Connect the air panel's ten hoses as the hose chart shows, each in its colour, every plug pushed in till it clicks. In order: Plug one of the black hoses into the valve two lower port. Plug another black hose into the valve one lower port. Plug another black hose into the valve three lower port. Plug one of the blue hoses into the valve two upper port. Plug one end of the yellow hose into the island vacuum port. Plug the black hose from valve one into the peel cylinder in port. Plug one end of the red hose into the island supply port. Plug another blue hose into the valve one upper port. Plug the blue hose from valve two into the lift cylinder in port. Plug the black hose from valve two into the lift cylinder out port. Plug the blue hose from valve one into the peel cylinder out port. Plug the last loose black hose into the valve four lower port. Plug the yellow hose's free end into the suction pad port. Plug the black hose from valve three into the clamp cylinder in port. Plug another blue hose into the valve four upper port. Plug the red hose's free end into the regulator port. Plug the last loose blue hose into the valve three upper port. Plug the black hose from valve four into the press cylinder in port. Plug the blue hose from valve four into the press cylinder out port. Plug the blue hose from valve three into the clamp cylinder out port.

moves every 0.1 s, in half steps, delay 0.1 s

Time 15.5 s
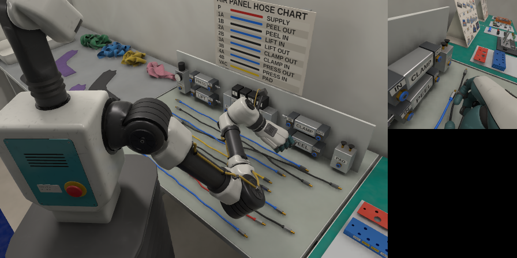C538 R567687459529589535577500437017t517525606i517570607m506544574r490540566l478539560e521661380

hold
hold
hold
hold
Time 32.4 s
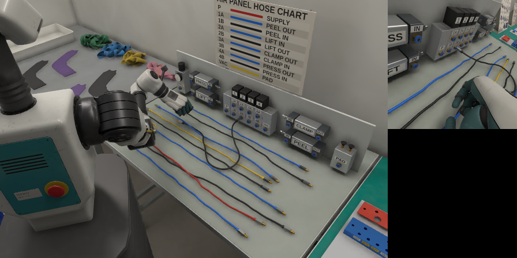C538 R475695529512596525592499460007t517531606i518563607m507544574r490541566l479539560e444658447

hold
R499498502500492500500
R498498509500484500500
R498500517498476500500
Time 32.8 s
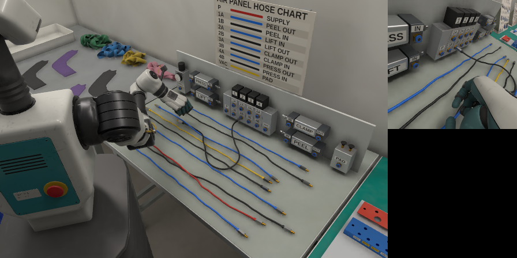C538 R474695529511596525592499462007t517531606i518563607m507544574r490541566l479539560e444658446

R497502521498470500500
R496502524498464500500
R496502524498462500500
R498500525498464500500
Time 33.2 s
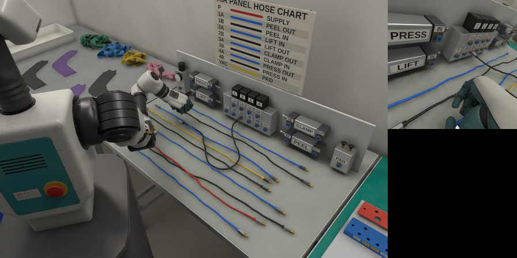C538 R474696533505597525598499481007t517531606i518563607m507544574r490541566l479539560e445659445

R498502525498464500500
R498502525498464500500
R498502523498464500500
R496502524498464500500
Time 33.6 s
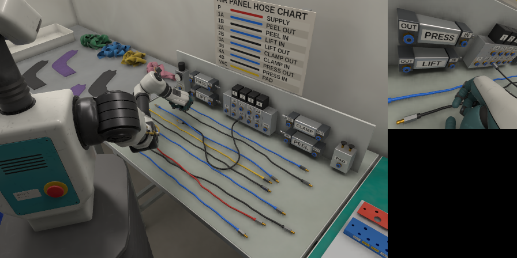C538 R473697539499597524600500507007t517531606i518563607m507544574r490541566l479539560e447659445

R496502524500464500500
R496500526500464500500
R498502525498464499500
R498506525498466499500
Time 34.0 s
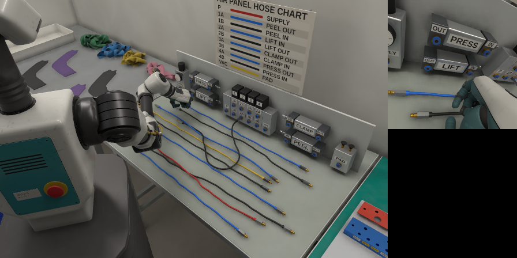C538 R473699544493597521595500533007t517531606i518563607m507544574r490541566l479539560e449660445

R497514521500468498500
R498516517500474500500
R497514511500482500500
R497506505500490500500
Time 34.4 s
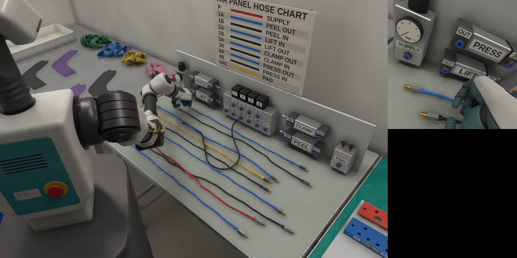C538 R472702549489598518585500553007t517531606i518563607m507544574r490541566l479539560e451658446

hold
R500496498
hold
hold
R493518498
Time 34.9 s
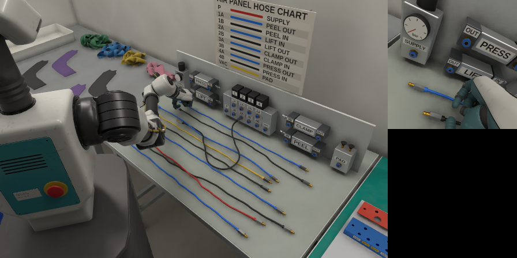C538 R472703550488598517582500557007t517531606i518563607m507544574r490541566l479539560e452658447

R491538498
R491540498
R496524499
R498510499502498500500
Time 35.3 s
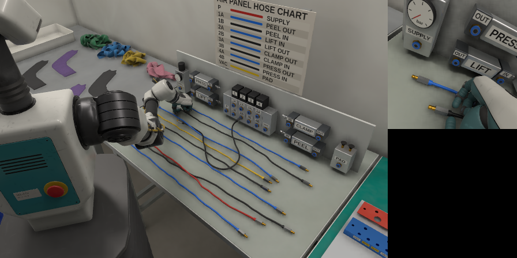C538 R471710550488598517582500557007t517531606i518563607m507544574r490541566l479539560e451658447

hold
R499504496500500500500
Rt500504501i500496501
hold
Ri500495501
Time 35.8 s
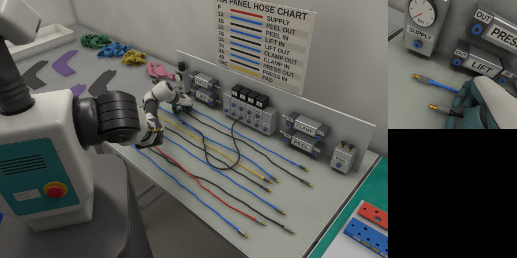C538 R471710551488598518582500557007t517532606i518563608m507544574r490541566l479539560e451657447

Rt500503500i501495500
Ri501494500
Ri501494500
Rt500498500i500499500
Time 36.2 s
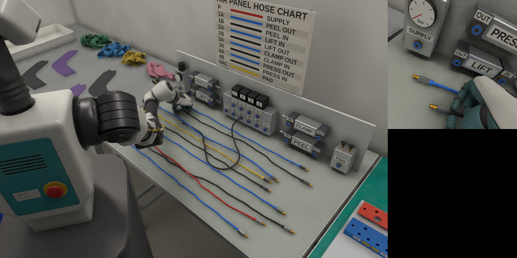C538 R471710551488598518582499557001t518535606i519557608m507544574r490541566l479539560e451657447

Rt501507496i502492495m500500499r500500499l500501499
Rt502517490i503485489m500500497r500500497l500500497
Rt503523485i504479484l501500497
R499500496t503522486m500500497r500500497l501500497
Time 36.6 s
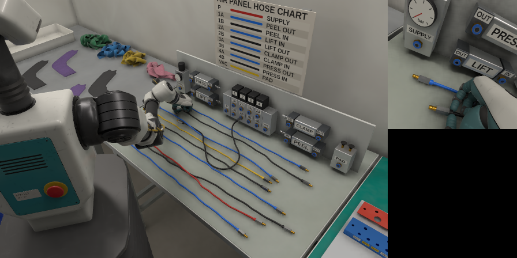C538 R471711551488598518582499557000t518536605i520555607m507544573r490541565l479539559e451658447

R499492496t503521487i504480486m500500497r500500497l501501497
R501484496t503521487m500500497
R500472498t503520488i504482488m500500497r499500497l500500498
R500466498t502517490i503484490m500500497r499500497l500500498
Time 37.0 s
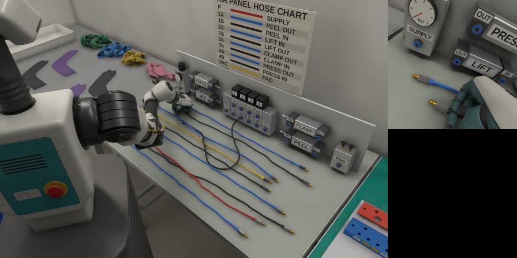C538 R471710550488598517582500557000t518538605i519553606m507544569r491541561l479540555e451658447

R498460499t501513493i502487493m500500497l500500498
R499462496t501511495i502489495m500500497r500501497l500501498
R500474498i502489494m500500497l500501498
R500488498
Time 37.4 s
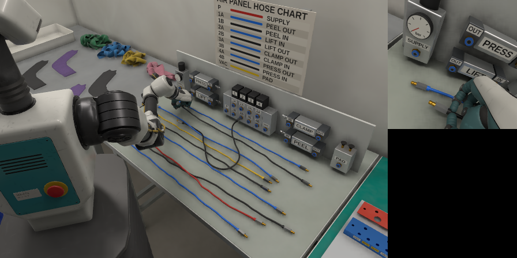C538 R471703550488598518582500557000t518537606i520553608m507544565r490541558l479540553e451658446

hold
Rt501512493m500501499r500501499l500501499
hold
Rr500502499
R499494496500502500500
R508490490500508500500
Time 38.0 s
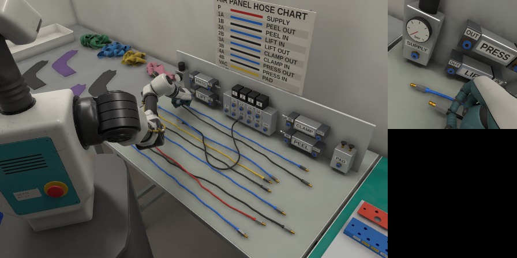C538 R471702550488598517582500557000t518537606i519553608m507545562r490542556l478542551e451658446

R518484481500516500500
R531482469502526500500
R540480461502534500500
R546484455500538500500
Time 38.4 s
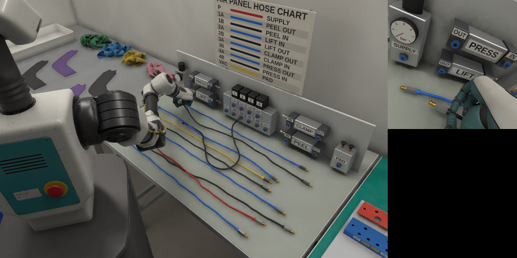C538 R475700547490598519588500548000t518537606i519553608m507545562r490543556l478542550e453659445

R547488457500540500500t502514492i503487492
R545494458500540500500t502513493i503488493
R545492458502538500500t502515491i503486491
R547492457502538500500t501512493i502489493
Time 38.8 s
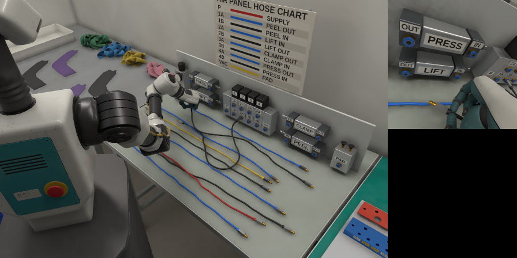C538 R484698539495597522598500522000t518537606i519553608m507545562r490543556l478542550e456661442

R547490457502538500500
R545490458500540500500
R545492458500540500500
R545492458500538500500
